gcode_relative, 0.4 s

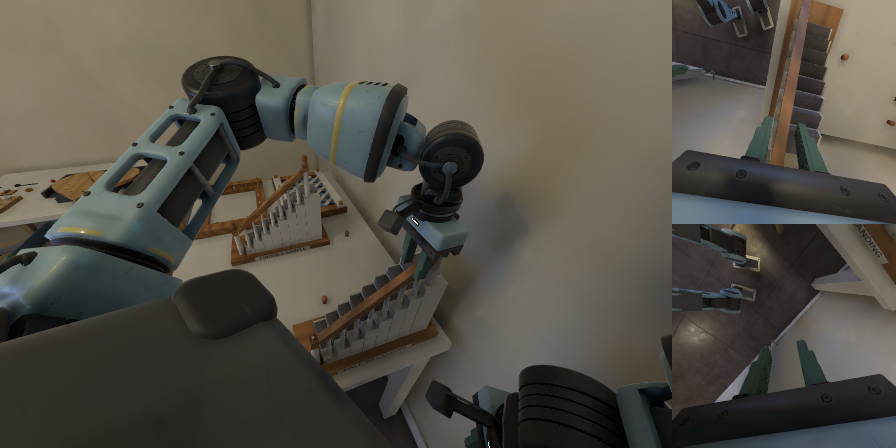R 325 -55 151, 0 -1 -100, 89 45 -1, 34. L 462 150 293, 0 0 -100, 47 88 0, 30. Base. Head 44 38. Camera 161 60 607, 57 55 -62, 69 -72 0

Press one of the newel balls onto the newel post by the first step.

T2 G91 G1 X-3.9 Y48.3 Z6.5 A2.6 B4.8 C5.4 S30.4
